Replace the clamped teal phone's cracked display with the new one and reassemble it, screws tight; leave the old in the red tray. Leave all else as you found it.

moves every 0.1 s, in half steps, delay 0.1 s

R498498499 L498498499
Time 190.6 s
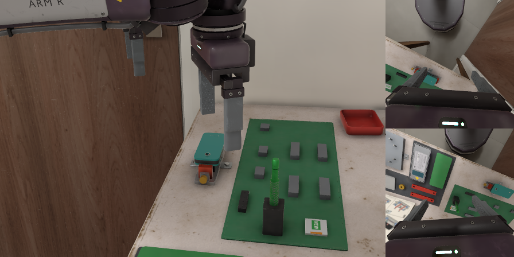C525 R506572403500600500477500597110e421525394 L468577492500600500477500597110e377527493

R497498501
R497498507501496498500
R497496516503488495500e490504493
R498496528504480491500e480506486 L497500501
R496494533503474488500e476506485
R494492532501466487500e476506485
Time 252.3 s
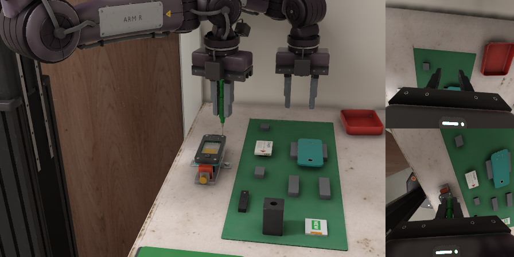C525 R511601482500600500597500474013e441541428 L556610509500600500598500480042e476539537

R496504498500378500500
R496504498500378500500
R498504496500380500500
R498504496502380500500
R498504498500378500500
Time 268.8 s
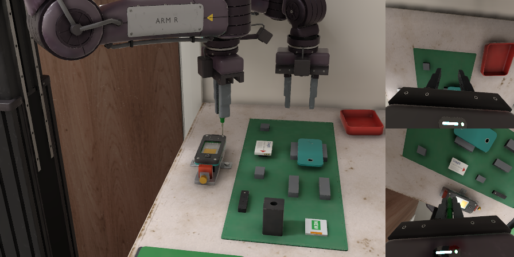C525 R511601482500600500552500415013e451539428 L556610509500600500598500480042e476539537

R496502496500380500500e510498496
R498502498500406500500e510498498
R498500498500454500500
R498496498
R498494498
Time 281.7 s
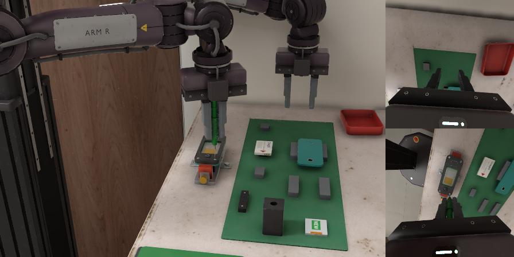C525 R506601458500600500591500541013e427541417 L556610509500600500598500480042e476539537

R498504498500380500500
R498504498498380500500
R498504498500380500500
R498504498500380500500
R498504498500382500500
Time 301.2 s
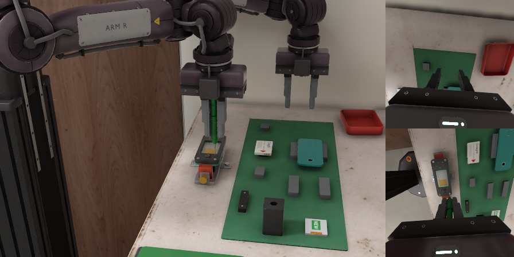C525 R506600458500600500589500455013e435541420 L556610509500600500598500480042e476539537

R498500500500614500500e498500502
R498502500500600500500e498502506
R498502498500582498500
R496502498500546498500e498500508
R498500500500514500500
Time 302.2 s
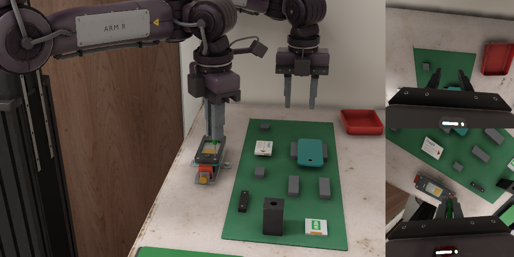C525 R506601458500600500560500420013e433541420 L556610509500600500598500480042e476539537

R496502498500382498500
R496504498500380500500
R498504498500380500500
R498504498500380500500
R496504498500380500500
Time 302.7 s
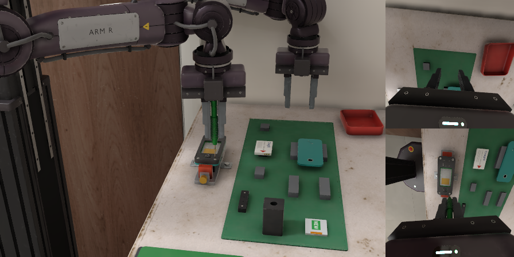C525 R506601458500600500598500519013e428541417 L556610509500600500598500480042e476539537

R496504498500380500500
R498504498500380500500
R498504498500380500500
R496504498500380500500
R498504498500380500500
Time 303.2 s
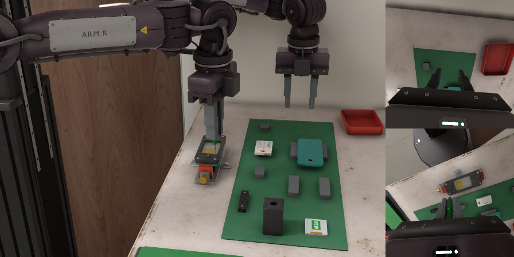C525 R506601458500600500524500597013e425540417 L556610509500600500598500480042e476539537

R498504498500382500500
R498504498500380500500
R498504498500380500500
R498504498500382500500
R498504498500380500500
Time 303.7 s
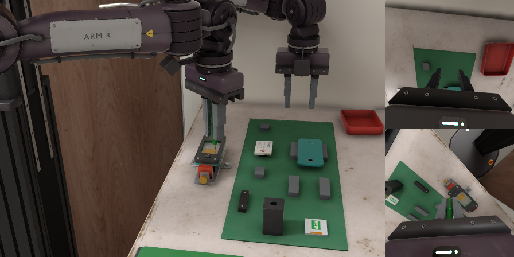C525 R506601458500600500423499564013e426541419 L556610509500600500598500480042e476539537

R496504498498380498500
R496504498500382498500
R498504498500380500500e532502512
R498504500498380500500
R498504500500382500500
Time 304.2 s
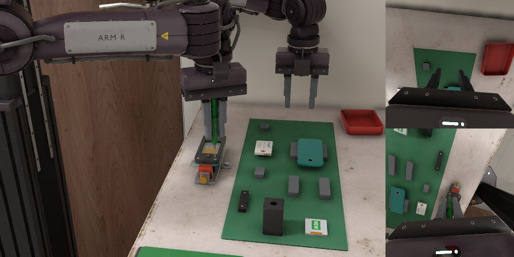C525 R506601458500600500409500458013e432541421 L556610509500600500598500480042e476539537

R498504498500382502500e514500504
R496504498500380500500e504500496
R496504498500380500500e502500490
R496504498500380500500e504500496
R496504498500382500500e506500496
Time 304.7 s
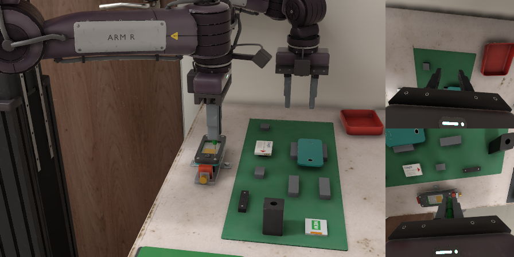C525 R506601458500600500499500400013e434541422 L556610509500600500598500480042e476539537

R498504500500382500500e504500498
R498504500500380500500e506500498
R496504498500380500500e508500498
R496504498500390500500e512500498
R498502498500432500500
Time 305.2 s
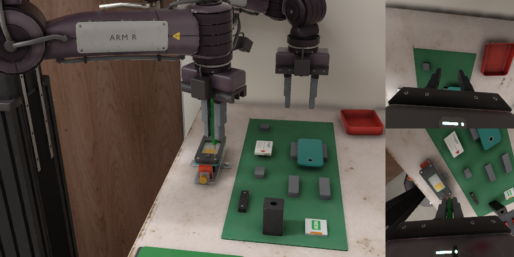C525 R506601458501600500589500454013e435541422 L556610509500600500598500480042e476539537

R498498500500476502500e500498506
R498496500
R498492500
R500488498500500498500
R498488500
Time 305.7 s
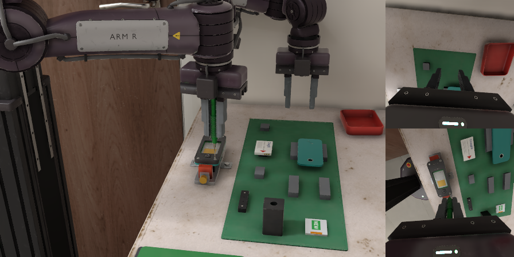C525 R506600458500600500593500463013e434541425 L556610509500600500598500480042e476539537

R498492500
hold
hold
hold
hold
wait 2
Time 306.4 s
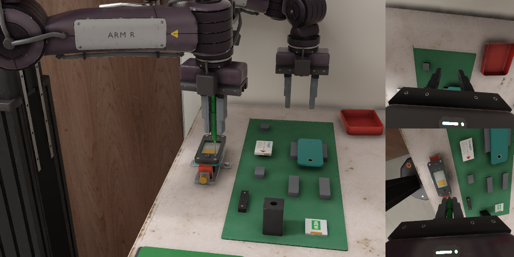C525 R506599458500600500593500463013e433541426 L556610509500600500598500480042e476539537

R498500498
hold
hold
hold
R498498496500528500500
R500498492500558500500
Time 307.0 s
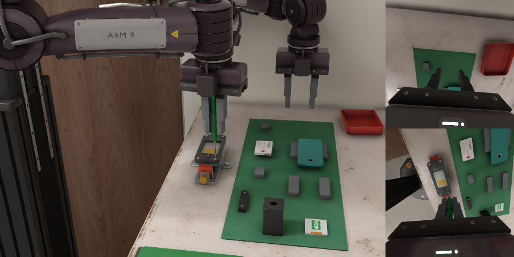C525 R506599457500600500589500455013e433541426 L556610509500600500598500480042e476539537

R504500488500582500500
R508500482500600500500
R514498474500608500500
R518498466500608498500
R520500458498606498500
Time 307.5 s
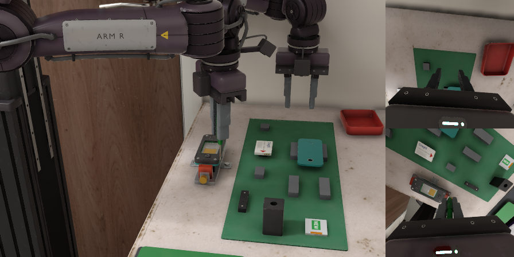C525 R509599452500600500518500402013e429541424 L556610509500600500598500480042e476539537

R522500452500608500500
R524498452500608500500
R522498456500608500500
R520502460498608500500
R516508466498608500500
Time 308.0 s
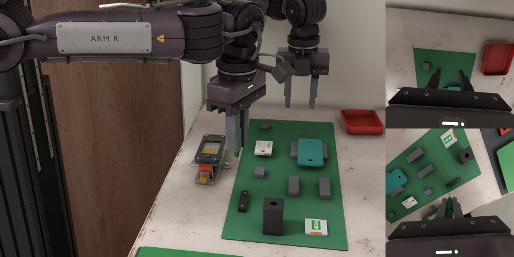C525 R516599439499600500424500435013e429541423 L556610509500600500598500480042e476539537

R510516478498606498500
R504524490500608498500
R500526496500608500500
R498522500500608500500
R498516502500608500500
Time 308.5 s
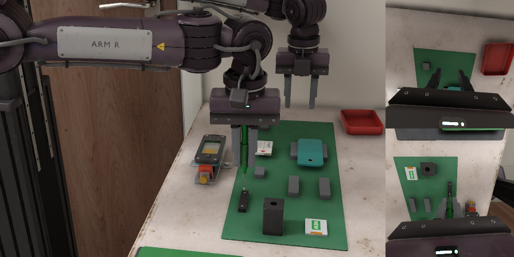C525 R518605436500600500405500532013e428541421 L556610509500600500598500480042e476539537

R496514500500604500500
R498508500500590500500
R498506500498570500500
R498504500498538500500
hold
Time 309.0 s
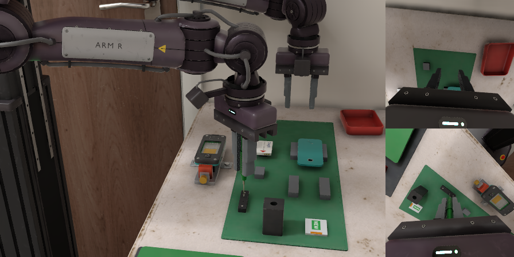C525 R517608436500600499451500587013e429541422 L556610509500600500598500480042e476539537

hold
R498500500502500500500
hold
hold
hold
